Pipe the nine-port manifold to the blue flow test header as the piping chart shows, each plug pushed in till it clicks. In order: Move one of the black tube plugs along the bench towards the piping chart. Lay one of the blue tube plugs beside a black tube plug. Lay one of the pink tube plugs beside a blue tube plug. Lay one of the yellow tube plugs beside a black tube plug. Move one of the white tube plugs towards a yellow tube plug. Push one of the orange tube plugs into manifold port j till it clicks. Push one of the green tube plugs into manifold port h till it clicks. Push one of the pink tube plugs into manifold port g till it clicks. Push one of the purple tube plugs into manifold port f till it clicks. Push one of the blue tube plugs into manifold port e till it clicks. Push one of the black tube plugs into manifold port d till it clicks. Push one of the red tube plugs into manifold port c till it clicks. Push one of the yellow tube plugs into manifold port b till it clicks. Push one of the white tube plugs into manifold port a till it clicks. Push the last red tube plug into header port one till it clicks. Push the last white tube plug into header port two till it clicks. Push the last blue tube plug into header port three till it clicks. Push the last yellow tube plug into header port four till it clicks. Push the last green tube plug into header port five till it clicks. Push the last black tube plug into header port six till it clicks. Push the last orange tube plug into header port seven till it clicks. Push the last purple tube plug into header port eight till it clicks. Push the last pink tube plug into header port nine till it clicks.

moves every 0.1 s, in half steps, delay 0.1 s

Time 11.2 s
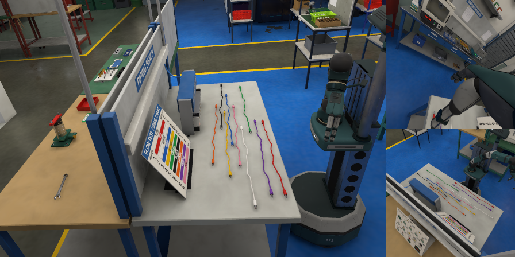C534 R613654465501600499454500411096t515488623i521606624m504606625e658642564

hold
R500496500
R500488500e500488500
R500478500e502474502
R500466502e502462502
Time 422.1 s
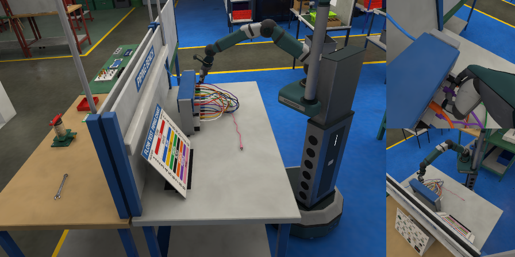C534 R492699676467579448498555584001t519535606i518557608m507545562e592612653

Rt502517491i503484490
Rt502519489i504482488
R496500500i504481487
R492498499500498500500
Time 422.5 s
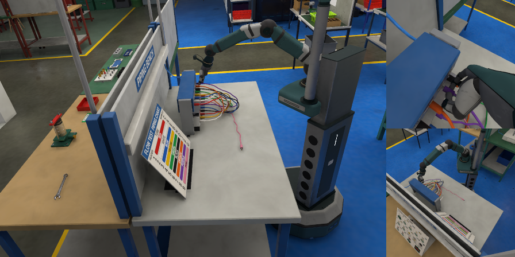C534 R492699676467579448498555584001t518535606i519557608m507545562e592612653

R488498499t503519489
R486498499
R484498499
R482498499
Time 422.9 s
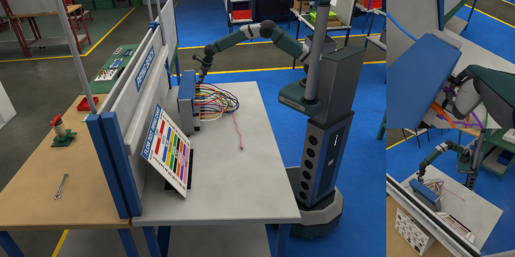C534 R491699676467579448498555584001t518535606i518557608m507545562e591613653

R480498499
R480500499
R482498499t502519488
hold
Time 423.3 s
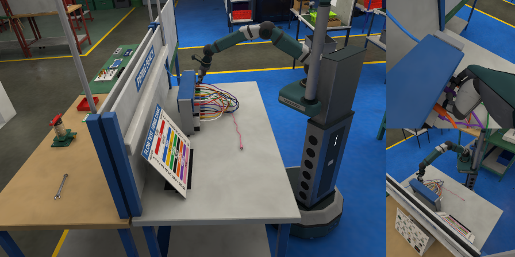C534 R489699676467579448498555584000t517536606i518557608m507545562e590615654

R482500499
hold
hold
R490500499t503513493i503487492
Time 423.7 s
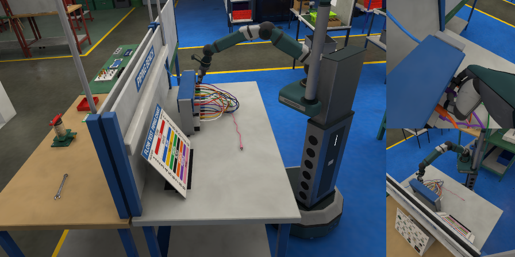C534 R489699676467579448498555584000t515536605i518557608m507545562e590615654

R494496500t501503499i501496499
R501484510t500498500i500501500
R511466519500502500500t500496501i500503500
R531440522500504500500t500494500i499507499m500500501
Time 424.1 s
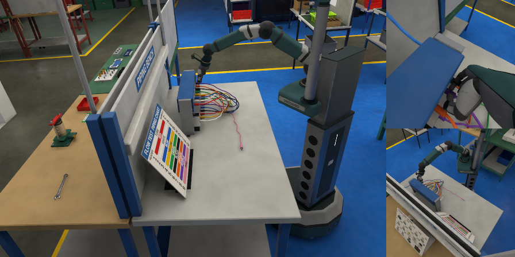C534 R489695677467579448498555584003t515534606i518559608m507545562e592613654

R543424511t501492500i499510499m500499505
R532442466504490504500t501494500m500499506
R513472421506476506500t501497501m500500506
R503492394508468507500i500501500m500500506
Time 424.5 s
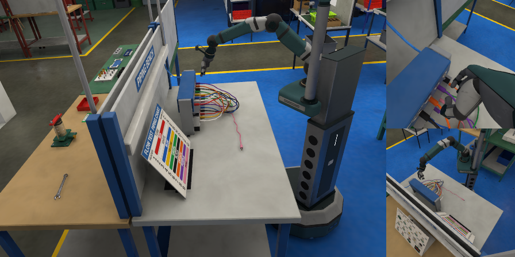C534 R496684671468579448491552585015t516526606i517569607m506544568e600603650

R503498388507466509500t501499500m500500505
R507498388507468511500m500500504
R509498388507468511500
R513500389507466509500
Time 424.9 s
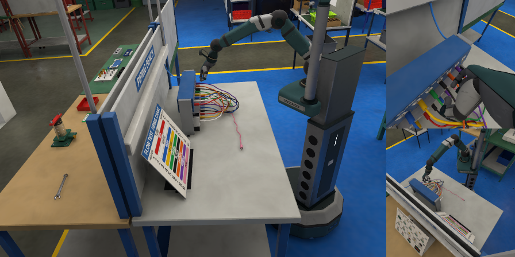C534 R497684648475580445468546583016t517525606i517569607m506544574e605597641

R517500387507466509500
R523500387507466511500
R527500388507466511500
R531498390507466511500
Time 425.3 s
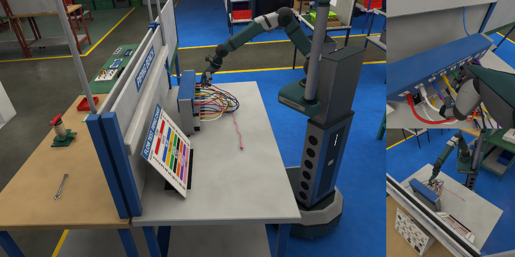C534 R502684626483582445445538574016t517525606i517569607m506544574e610593634

R535498390507466512500
R539500390507466512500
R543500393507466512500
R547500397505466512500
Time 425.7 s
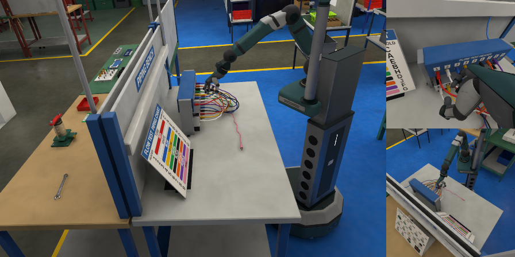C534 R510684604489583446425529560016t517525606i517569607m506544574e616590628

R553500397505466512500
R557498399505466514500
R561498402505466514500
R564502404505466514500
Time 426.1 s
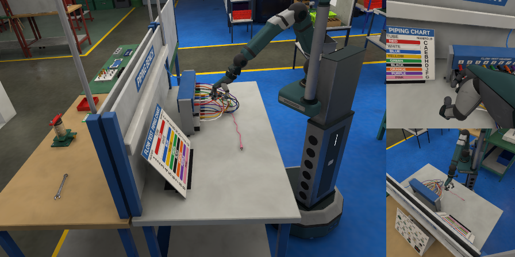C534 R522684584493585448410518540016t517525606i517569607m506544574e623587623

R566506408505466514500
R570518412505466514500
R569532418505468514500
R563556430503472512500
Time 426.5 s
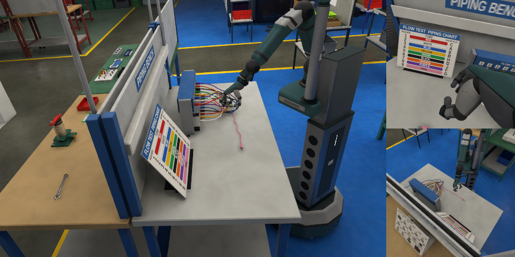C534 R536688567496587450402506518016t517525606i517569607m506544574e628586620

R554578443503478510500
R539596460502484506500
R526604476500490504500
R513608487
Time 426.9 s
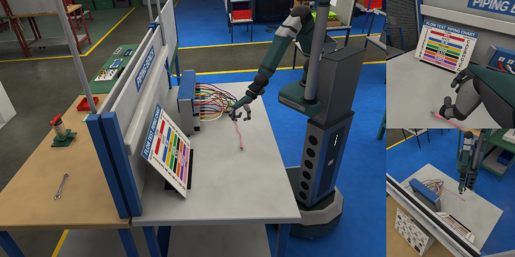C534 R544706559498588452400500505016t517525606i517569607m506544574e619591612

R506610496
R502598500500500500500
R500582500
R500562500
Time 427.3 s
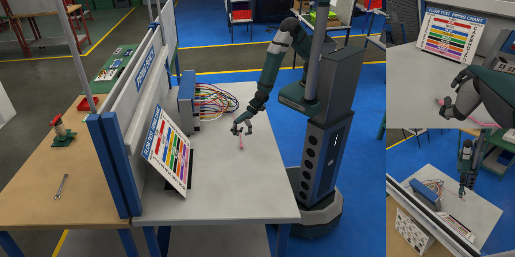C534 R545727558498588452400500504016t517525606i517569607m506544574e606602604

R500542502
R500522502
hold
hold
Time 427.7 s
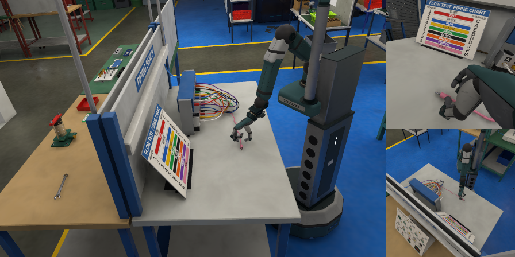C534 R545733558498587451400500504016t517525606i517569607m506544574e602607602

hold
R498510496506494500500t500501500i500498500
R497522492512488501500t501507498i501493497m500500498
R497530492510490501500t500503500i500498500m500499500
R498530494506494500500t501509498i501493498m500500498
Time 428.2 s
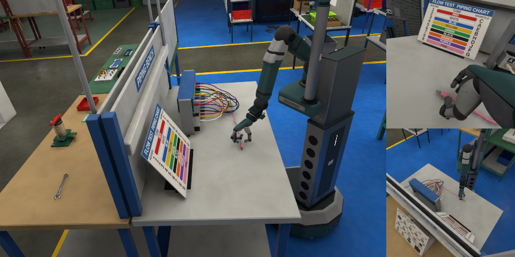C534 R544736557500590456400500499011t517528605i518565606m507544573e601609600

R500526498504496500500t500499501i500499501m500500501
R500520500t501505498i501494498m500500498
R500512500t500497502i499503502m500500502
R500508500
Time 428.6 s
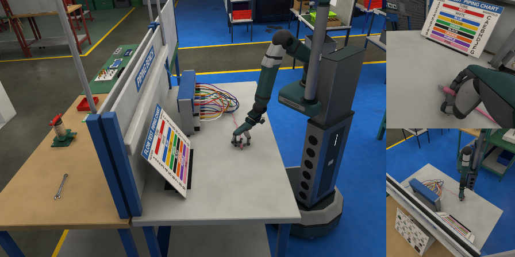C534 R544741557501591458400500497005t518533605i518561606m507543572e598612599

hold
Rt500497501
Rt499497501i499502501
Rt499496501
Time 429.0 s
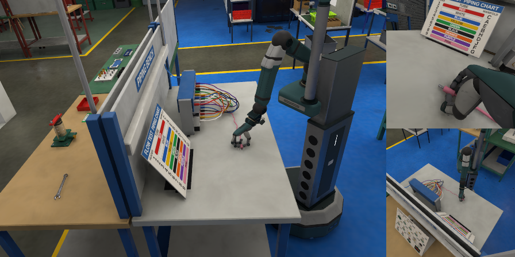C534 R544741557501591458400500497008t518531606i518564607m507544575e598613599

Rt499502501i500497501
Ri500496501
Rt500504501
R502504500t500504500i501495500
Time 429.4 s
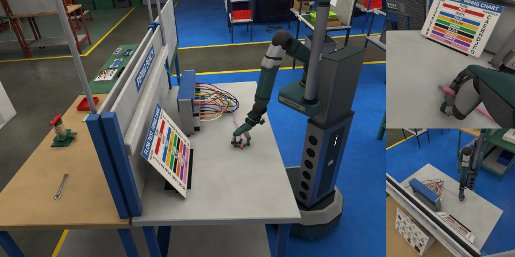C534 R544741557501591458400499497006t518531606i518561608m507544575e598612599

Ri501495500
Rt499498500i500499500
Rt499501498i500498498m500500498
Rt500504497i501496497m500500497
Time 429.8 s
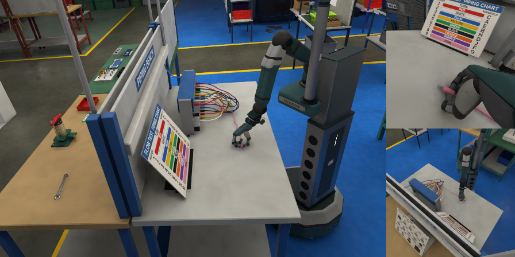C534 R544741557501591458400500497004t518532606i518559608m507544575e598612599

Rt500506497i501495497m500500497
Rm500500497
Rt501505499i501494498m500500497
R500500500m500500497
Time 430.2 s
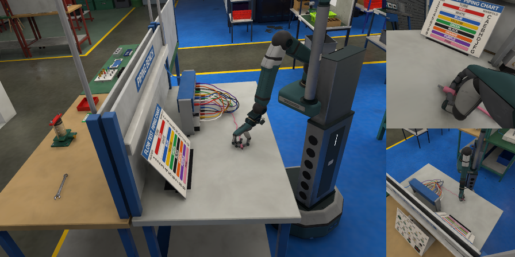C534 R544741557501591458400500497002t518534605i519558607m507544571e598613599

Rm500500497
hold
Rt500505498m500500497
R500500500t501507497i501492497m500500497
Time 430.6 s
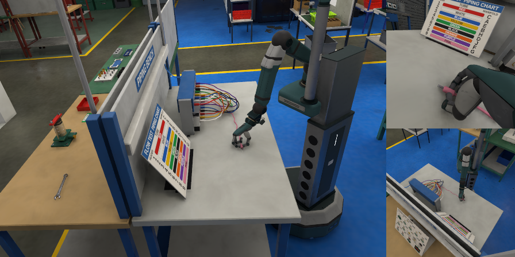C534 R544741557501591458400500497002t518534606i519558607m507544567e598612599

R500482500t501513493i502487493
R502458500t502517491i503484490m500501498
R502428500t501513494i502488493m500501498
R502408500t501508497i501492496m500501498
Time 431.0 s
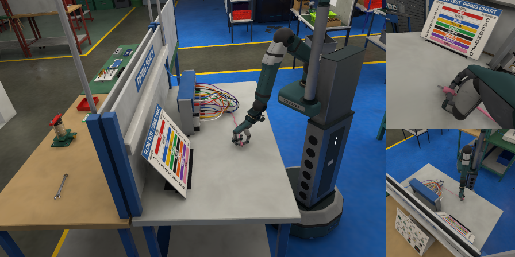C534 R544733557501591458400500497001t518535606i519557607m507545564e603606601

R500396498i501493496
R500392500t502509496i502492495
R498392502500502498500t501511494i502489493
R494394506t502513493i503488492
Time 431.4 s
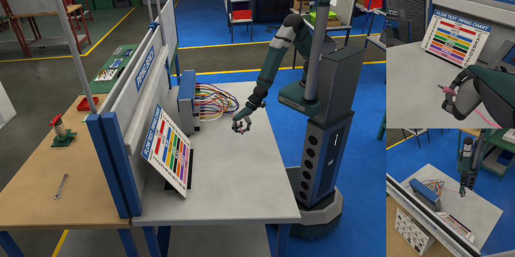C534 R544711557501591458400500498002t518534606i518557607m507545562e616593609

R485396515500506496500t502515491i503486491
R474402526498512494500t502516491i503485490
R461416546497520492500t503518490i504483489
R450434563497526488500
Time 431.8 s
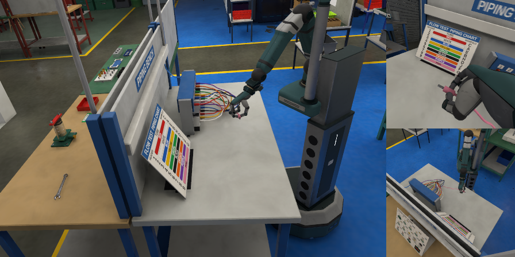C534 R539691563501590456400504506001t518535605i519557607m507545562e627586618

R443456576497530486500t502519489i503482488
R440476584495532486500i504482489
R442492590495534486500
R446500593495534488500
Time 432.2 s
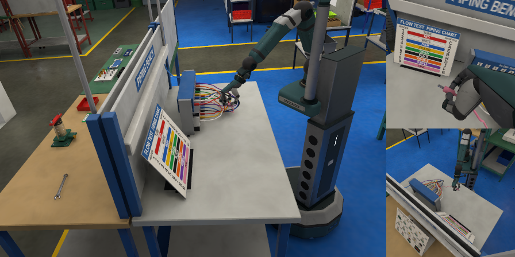C534 R528685578500588453405515528001t518535605i519557607m507545562e625586622

R450502597495534488500
R453504599495534488500
R457504601495534488500
R459502604493534488500
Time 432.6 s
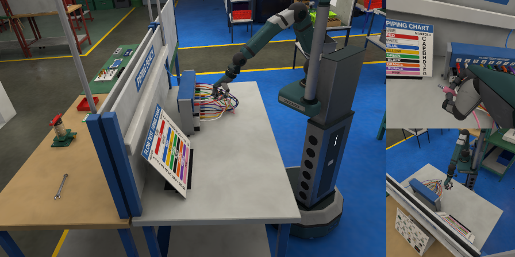C534 R518685597496586450417525549001t518535606i519557607m507545562e620588626

R465502606493536488500
R469502606493534489500
R473502608495534490500
R477502609493534489500
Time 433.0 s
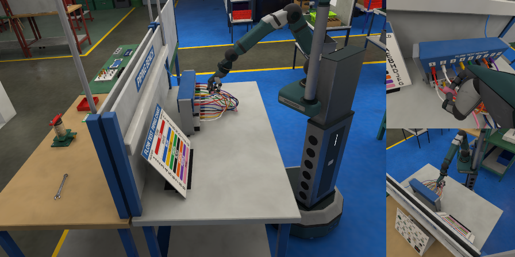C534 R511685618490584447434534567001t518535606i519557607m507545562e615590632

R481502609493534489500
R485502609493534489500t503518490i504483489
R489502611493534489500
R495502612493534491500t503519489i504482488
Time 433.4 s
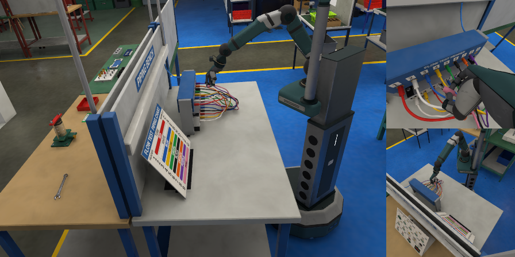C534 R507686640483582446456543579001t518535606i519557607m507545562e611593638

R501502612493534491500t503517490i504484489
R505502611493534491500t502515492i503485491
R507502611493534491500t503517490i504484489
R507504611493534491500t502517491i504484490
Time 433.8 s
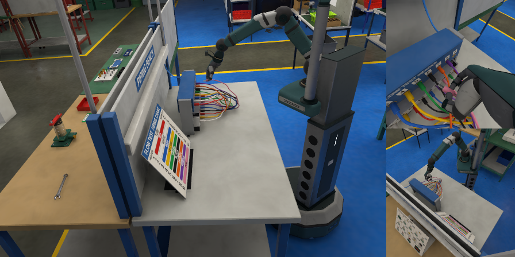C534 R507686662475581447479549585001t519535606i519557608m507545562e608595646

R507510609493534491500t502515492i503485491
R505522605493532491500
R495540578494522494500t502517490i504483489
R483554549498512498500t502519489i504482487
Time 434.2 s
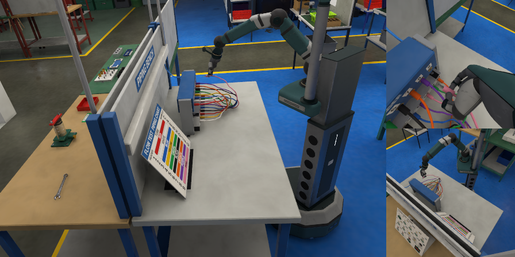C534 R507691682468580449501554584001t519535606i519557608m507545562e603601654

R480550523500504500500
R483538509t502518490i504483488
R492522503t501516492i503484490
Rt501512494i503488493m500500499
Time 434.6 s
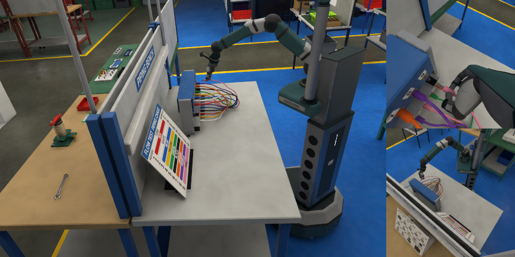C534 R503699685468580449502554584001t519535606i519557608m507545562e598607657

Rt501508497i502491495
Ri502491495
hold
hold
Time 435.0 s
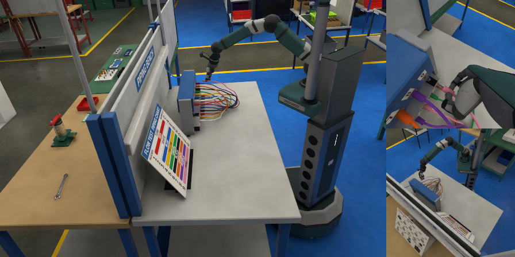C534 R504699685468580449502554584002t519534606i519557608m507545562e598607657

hold
hold
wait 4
R480498501502500504500
R462498502503500508500
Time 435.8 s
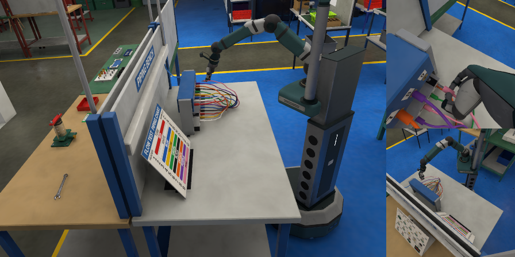C534 R503699685467580449502554584002t519534606i519557608m507545562e598607657

R460498501501500508500
R470498502t500511494i502489493m500500501
R484498501t501513493i503487492
Rt501512494i503488492
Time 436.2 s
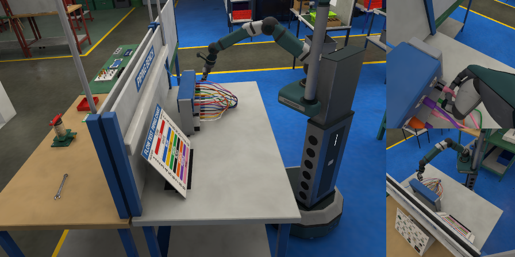C534 R496699686464579450500553585002t519534606i518557608m507545562e595611657

Rt500509496i502491494
hold
hold
R502502500
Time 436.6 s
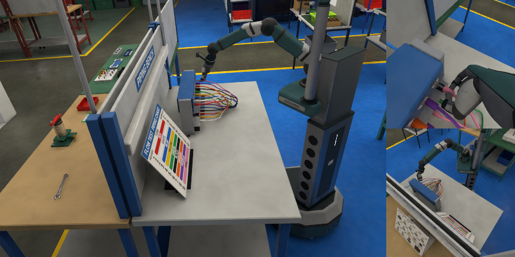C534 R495699686464579450500553585002t519535606i518557608m507545562e595611657

R502504498
hold
R500502498
R496500500
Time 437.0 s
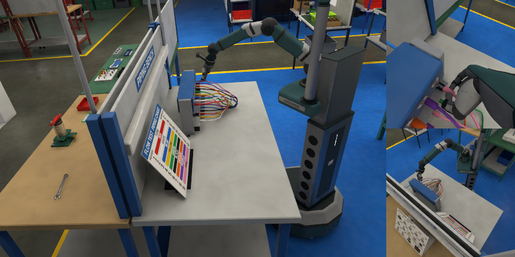C534 R496699685464579450500553585002t519535606i518557608m507545562e595610657

R492500499
R490500501500498500500
R490498503500494496500
R490496503500492496500i502490494
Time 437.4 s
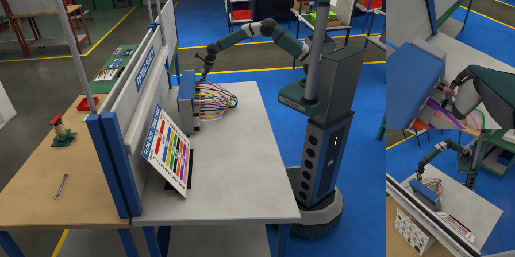C534 R494699685465579450499553585002t518535606i518557608m507545562e593612657

R486498503t502511495i503488493
R484500499t503513493i503486491
Rt503515492i503484490
Rt504517490i504483488
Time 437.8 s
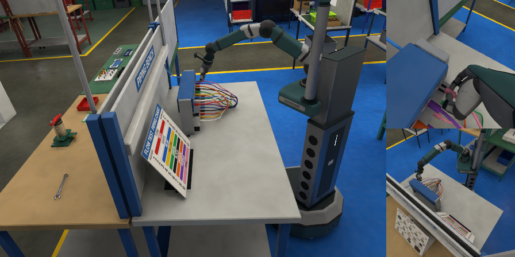C534 R493699686468580449498553585002t517535606i519557608m507545562e592614658

R498500500500500500500t504519489i504481486
hold
R498500502i504481487
hold
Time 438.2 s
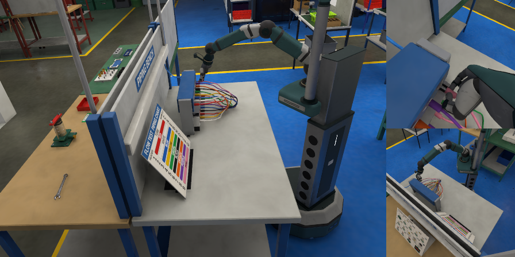C534 R493699685468580449498553585001t518535606i519557608m507545562e592614657

hold
hold
hold
hold
hold
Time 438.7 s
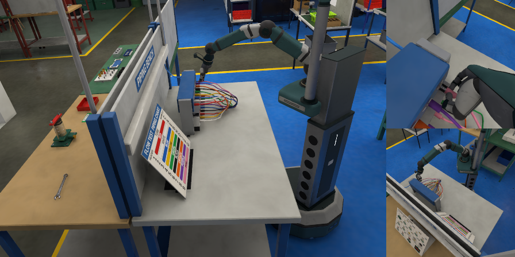C534 R493699685468580449498553585001t518535606i519557608m507545562e592614657

R502498500
R506498500
R510498501t503518490i504483488
R512498501t502514493i503486491m500500499
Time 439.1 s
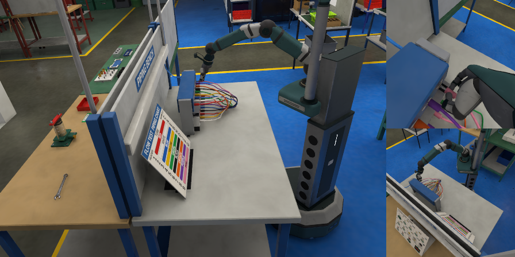C534 R494699685467580449498553585001t518535606i519557608m507545562e593613657

Rt502510496i502490494m500501499
Rt502508496i502491494
hold
Rt501509496m500499501
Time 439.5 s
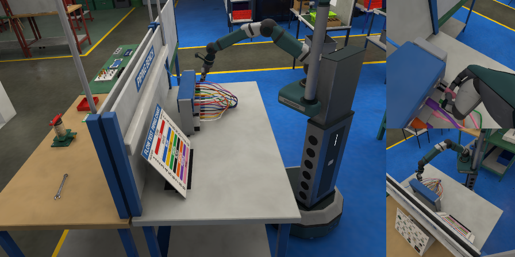C534 R495699685468580449498553585002t519534606i518557608m507546561e594612657

hold
R498500500
R494500500
R492500501
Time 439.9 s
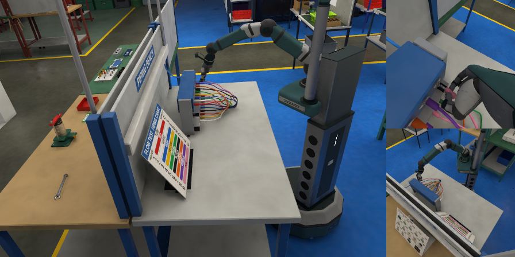C534 R494699685468580449498553585002t519534606i518557608m507545562e593613657

R492500501
R492498501500494496500
R494496504501488492500
R494498504500490494500
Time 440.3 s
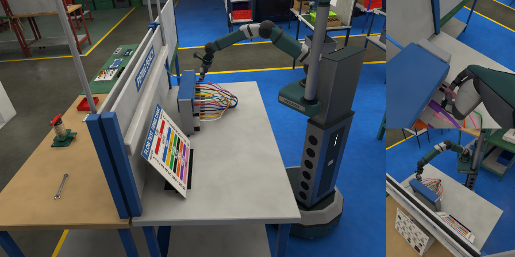C534 R493699686472581448496553585002t519534606i518557608m507545562e591615658

R490500501500494498500
R490500501t501510496i502490494
R490500501t502512494i503488492
Rt502514493i503486491
